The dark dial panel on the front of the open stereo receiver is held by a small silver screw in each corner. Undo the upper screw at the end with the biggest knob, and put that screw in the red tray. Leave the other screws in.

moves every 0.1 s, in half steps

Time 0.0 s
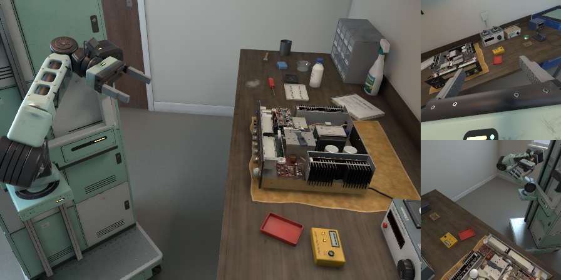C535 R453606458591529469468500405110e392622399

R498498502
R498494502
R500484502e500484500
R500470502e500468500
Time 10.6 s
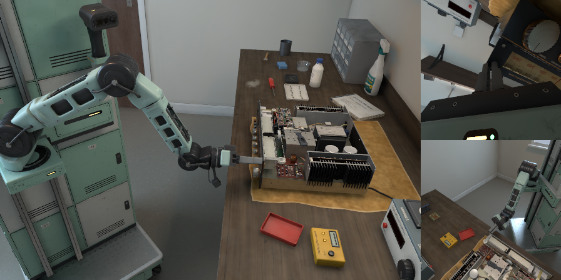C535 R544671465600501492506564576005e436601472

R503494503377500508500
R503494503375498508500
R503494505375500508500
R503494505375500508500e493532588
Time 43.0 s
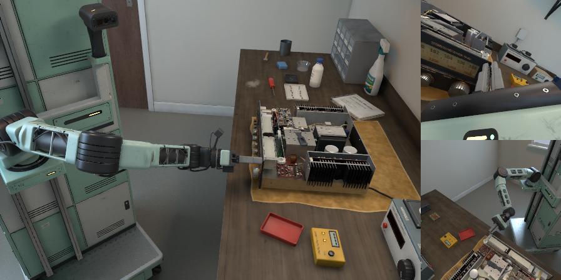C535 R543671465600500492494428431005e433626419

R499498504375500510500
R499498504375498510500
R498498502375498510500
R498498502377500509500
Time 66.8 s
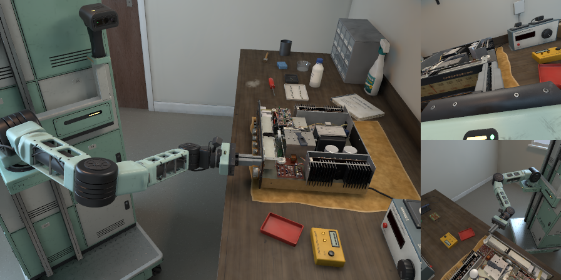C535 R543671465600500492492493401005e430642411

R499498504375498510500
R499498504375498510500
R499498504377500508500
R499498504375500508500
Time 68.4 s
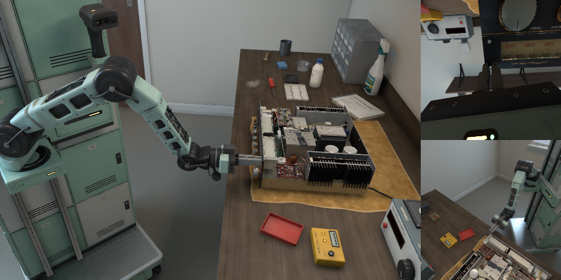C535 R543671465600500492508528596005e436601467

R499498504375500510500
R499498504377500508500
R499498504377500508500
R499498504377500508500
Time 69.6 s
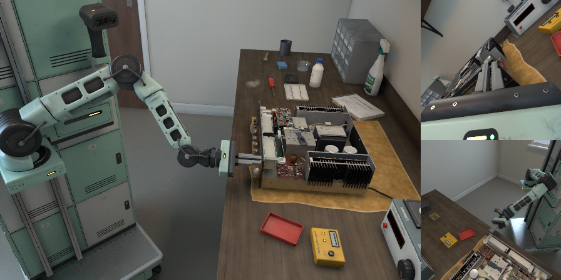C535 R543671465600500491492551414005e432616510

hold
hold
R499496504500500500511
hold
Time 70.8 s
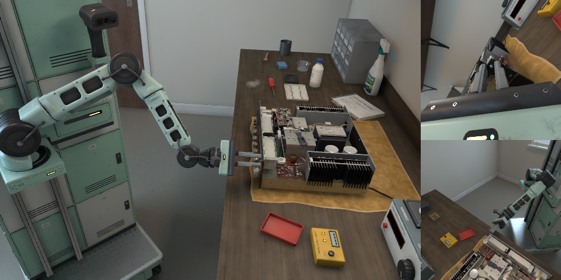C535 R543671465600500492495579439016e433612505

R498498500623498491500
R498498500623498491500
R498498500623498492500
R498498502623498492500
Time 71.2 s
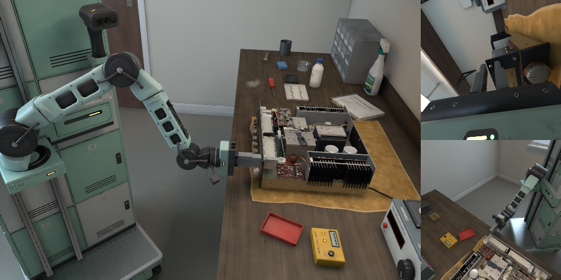C535 R542671466600500492501598518016e435604489

R500498500623500492500
R500498500621500493500
R500496500623498491500
R498498500623498491500
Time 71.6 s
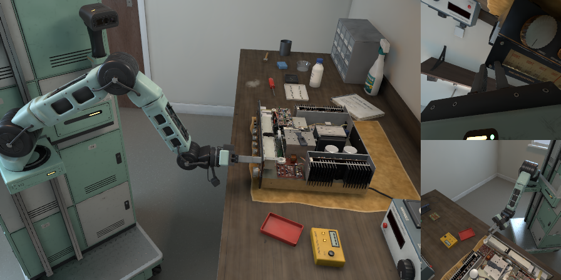C535 R543671465600500492507553585016e436600474

R498500500623498491500
R498498500623500492500
R498498502623498492500
R498498502623498492500
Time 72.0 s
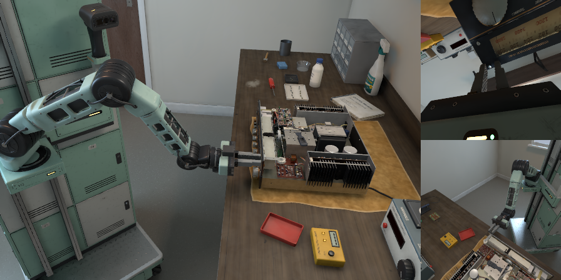C535 R543671466600500492508482598016e436601459

R498500500621500491500
R498498500623500491500
R498498500623500491500
R500498500621498491500
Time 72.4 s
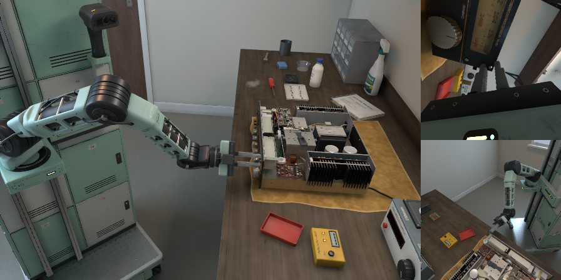C535 R542671465600500492505415552016e435605444

R500500502623498491500
R500498500623498491500
R498498500621500491500e494558428
R498498500621500491500
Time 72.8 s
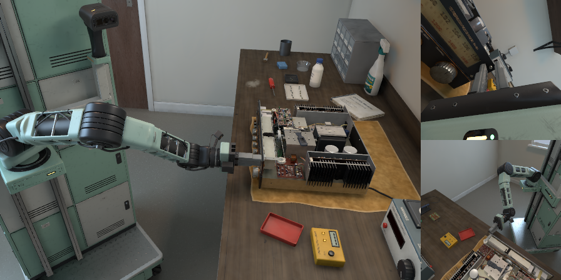C535 R543671465600500492497407462016e434615428

R498500502623500491500
R498500500623500491500
R498498502623500491500
R498498502623498489500
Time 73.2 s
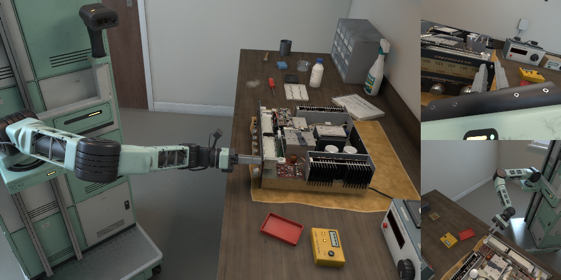C535 R543671466600501492493457410016e432632415

R500498500623500489500
R500498500623500491500
R500498502615500490500
R500498500576500493500
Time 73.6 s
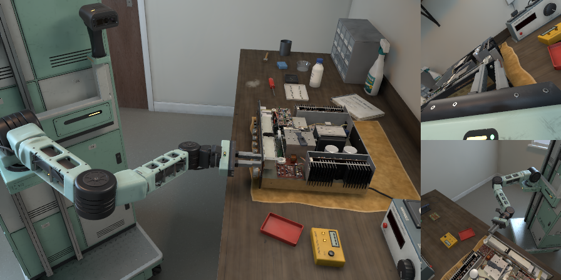C535 R543671465600500492492544411016e428655408

R500498500532500497500
hold
hold
R498500502498500498484
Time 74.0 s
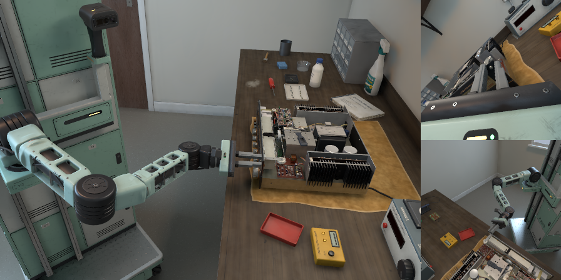C535 R543671465600500492493550414016e427659408

hold
R498500502500500500500
hold
hold
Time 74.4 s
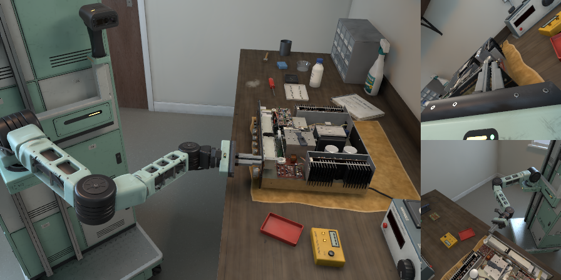C535 R543671465600500492493550414005e427659408

hold
R498498502492498500500e502484500
R499498504453498502500
R499498504411500506500
R499498504383500508500
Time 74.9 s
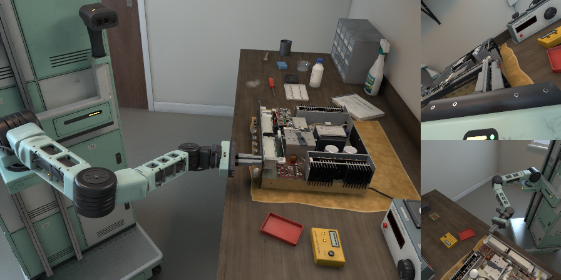C535 R543671465600499492492524403005e429650409

R499498504377500509500
R499498504375500510500
R499500504375500510500
R499500504377500509500
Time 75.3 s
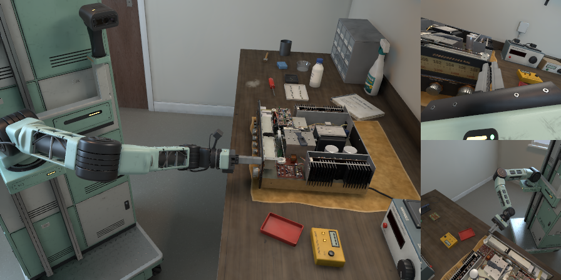C535 R543671465600500492493444417005e432629417

R499498504377500509500
R499498504375500510500
R499498504377500509500
R498498502377500509500
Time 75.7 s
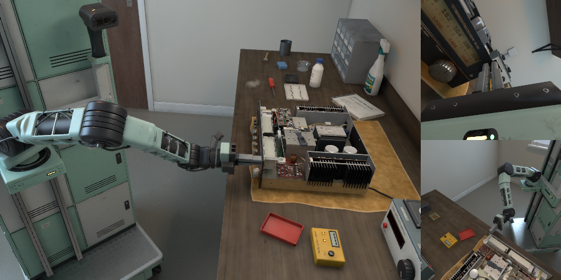C535 R543671465600500492498401485005e435614431

R498498502377500509500
R499498504375500510500
R499498504377500509500
R499498504375500508500
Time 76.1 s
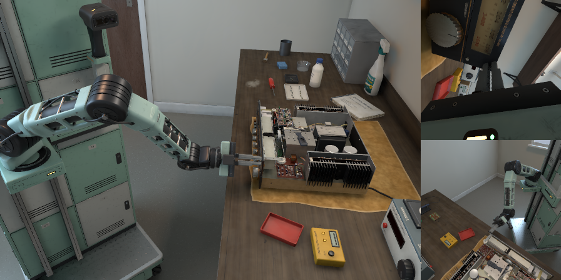C535 R543671465600500492505423563005e436605446

R499498504377500508500
R499498504375500510500
R499498504375500510500
R499498504375500508500
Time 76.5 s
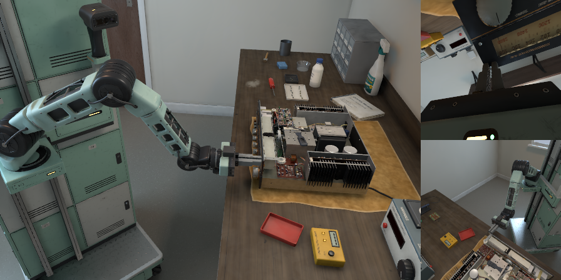C535 R543671465600500492508495600005e436601461

R499498504377500508500
R499498504377500508500
R499498504377500508500
R499498504377500508500e495512585
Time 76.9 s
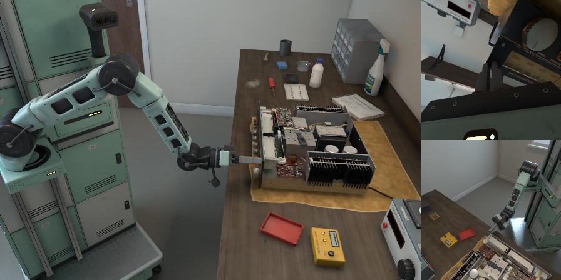C535 R543671465600500492505571570005e436601476

R499498504377500509500
R499498504377500508500
R499498504377500508500
R499498504377500508500
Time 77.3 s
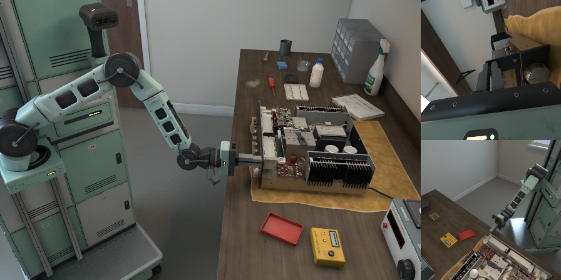C535 R543671465600500492499600495005e435605492

R499498504377500508500
R499498504377500508500
R499498504375500508500
R497500505377500508500
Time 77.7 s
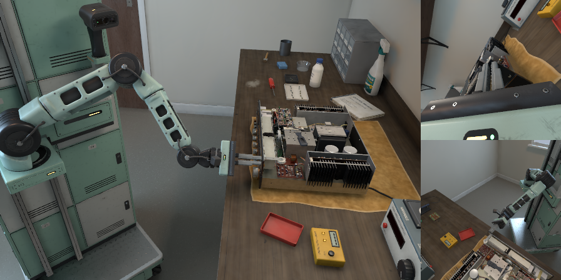C535 R543671465600500492493564423005e433614507

R495500505377500508500
R495500505377500508500
R493500504375498508500
R491500504375498510500
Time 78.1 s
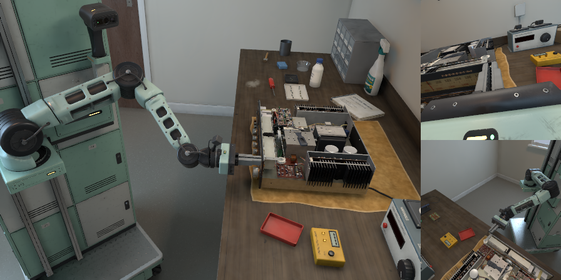C535 R543671465600500492492486401005e429630521

R491498504383500508500
R495498503423500503500
R497498503466500502500
R498498502
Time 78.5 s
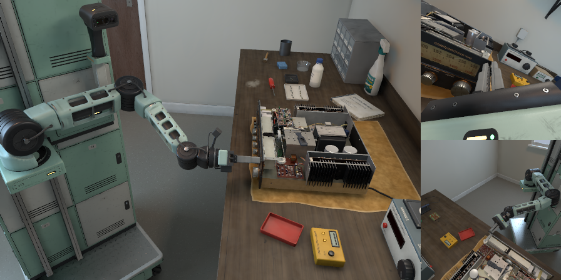C535 R542671465600500492494436423005e426645528

hold
hold
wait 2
R499500496
hold
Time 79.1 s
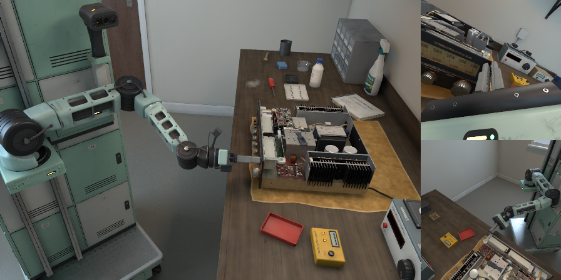C535 R542671466600500492494436423005e426644528

hold
R498498500
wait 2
R484498502
R467496501
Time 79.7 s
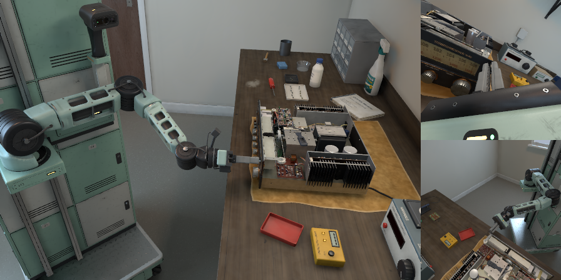C535 R540671465600500492494436423005e426644528

R451494499505500505500
R445492492511502514500
R452490468517502523500
R470488441523502530500
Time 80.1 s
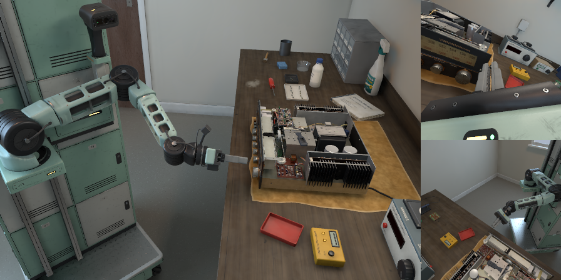C535 R531670463599508491498441419005e423635531

R498494420526504533500
R520500416526504533500
R535506418526504533500e544416387
R540512421526502533500
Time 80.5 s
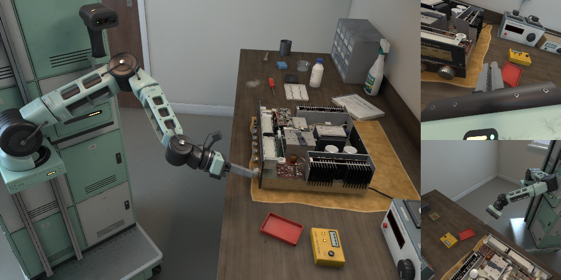C535 R534670447595531493507457410005e430617514

R542516425526502533500
R545522426526504533500
R545526428526504531500
R546530432526504531500
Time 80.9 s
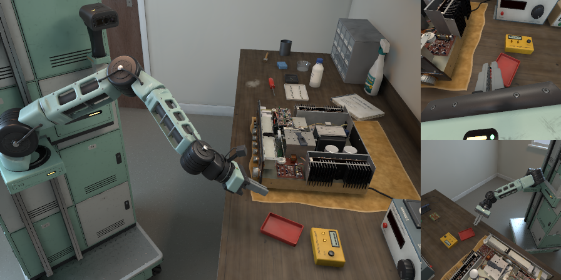C535 R544675431585553499512479403005e438610490

R544538443523502530500
R542544451523502530500
R533546466520502524500
R524544478517504521500
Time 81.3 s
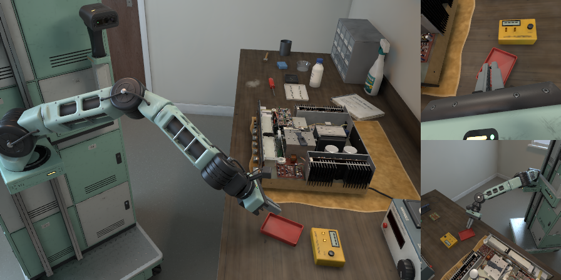C535 R552684422573568507513496401005e444618470

R516538490511502512500
R511530495506502507500
R506516501
hold
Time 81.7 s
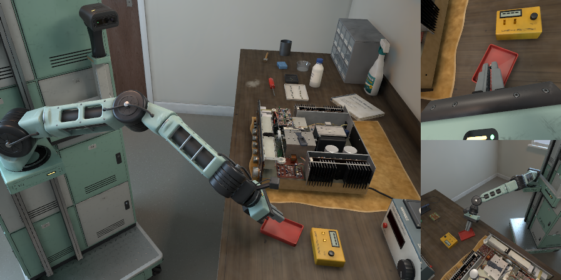C535 R554689421570571509512500401005e446626464

hold
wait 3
R499496504
hold
hold
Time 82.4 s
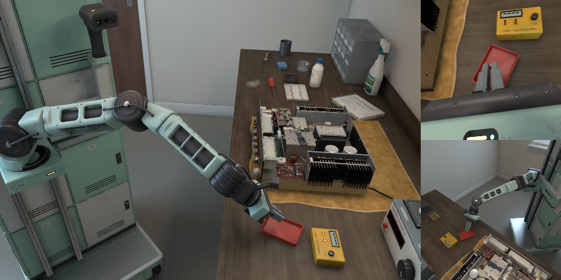C535 R554689421570571509512500401005e446626464

R498496500
hold
hold
R506506501500500500508
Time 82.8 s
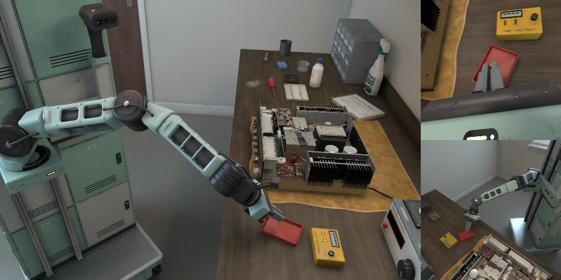C535 R554689421570571509512500401005e446625465

R512516499
R514528497
R514530497
R510530498
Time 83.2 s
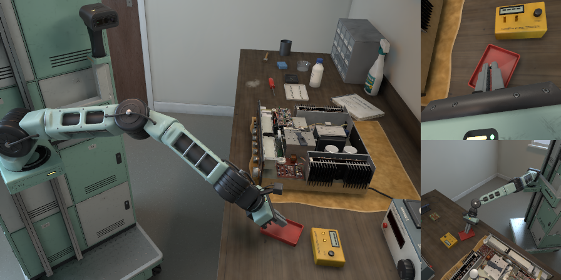C535 R557694420570571509512500401006e447631462

R506526501
R502520502
R500514502
hold
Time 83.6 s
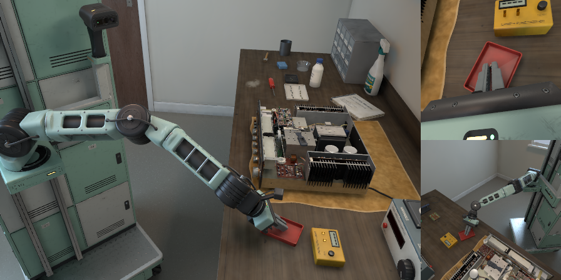C535 R558698420570571509512500401006e447634460

R498502500
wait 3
R498496502500500500516
hold
hold
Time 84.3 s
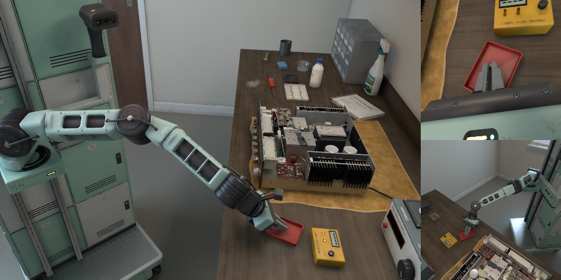C535 R558699420570571509512500401011e447635460

R498498500
hold
hold
R498496500
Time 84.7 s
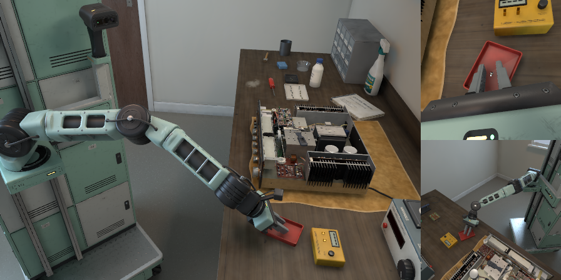C535 R558699420570571509512500401022e447635460

R492482500
R484464500
R471440498
R458426497
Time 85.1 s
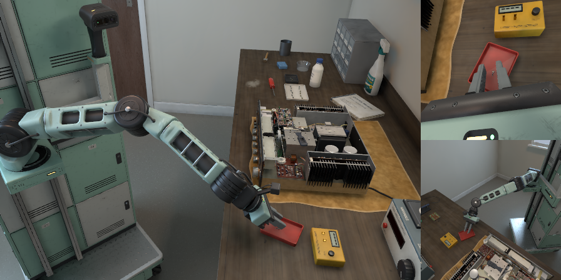C535 R554691420570570509512500401022e446629463

R449422493
R445428494500498500533
R452440495
R463454498
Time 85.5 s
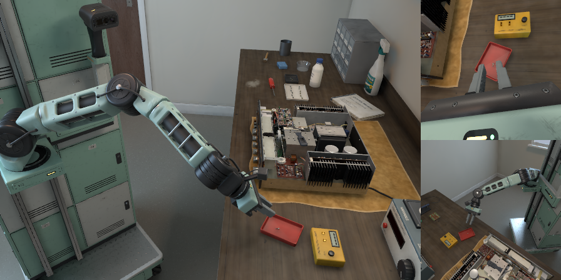C535 R545679419571570509513500401022e442614468

R480474501
hold
hold
hold
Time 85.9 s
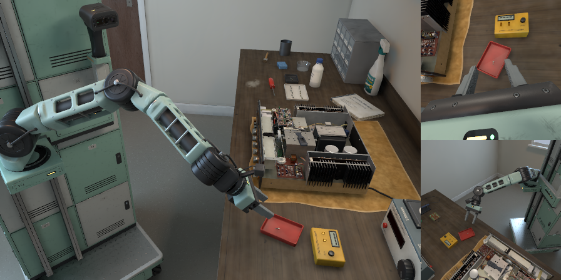C535 R543676419570570509513500401055e441611469

hold
hold
R498498500
hold
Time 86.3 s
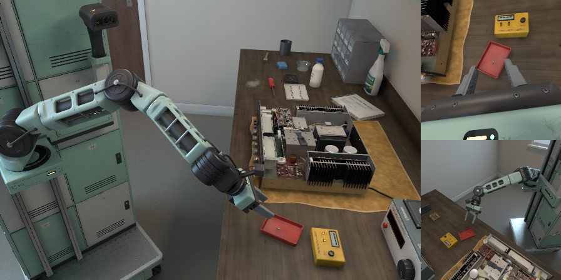C535 R543676419570570509513500401055e441611469

hold
hold
hold
hold
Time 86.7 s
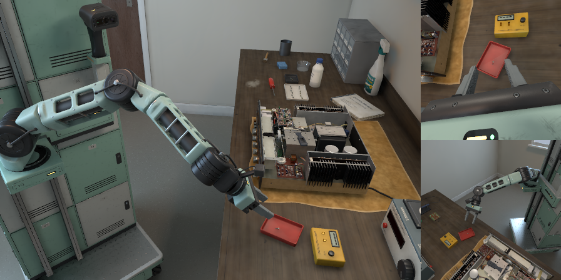C535 R543676418570570509513500401055e441611469

hold
hold
hold
hold
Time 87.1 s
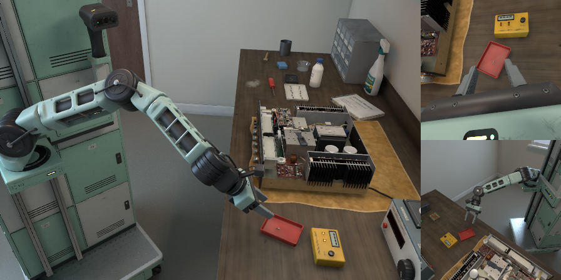C535 R543676418570570509513500401055e441611469

hold
hold
hold
hold
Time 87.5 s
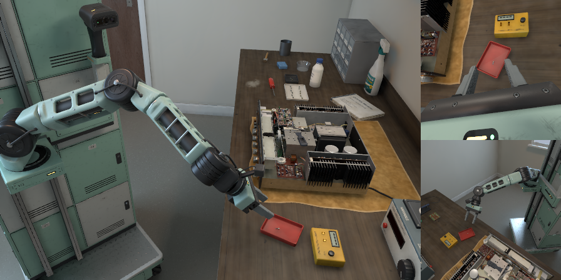C535 R543676418570570509513500401055e441611469

hold
hold
hold
hold
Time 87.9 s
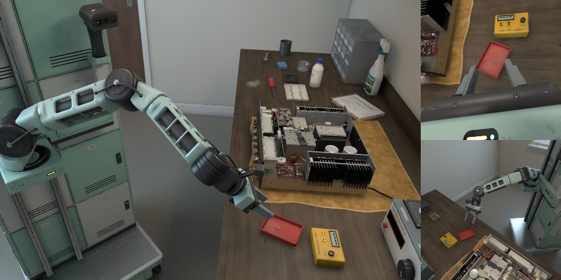C535 R543676418570570509513500401055e441611469

done
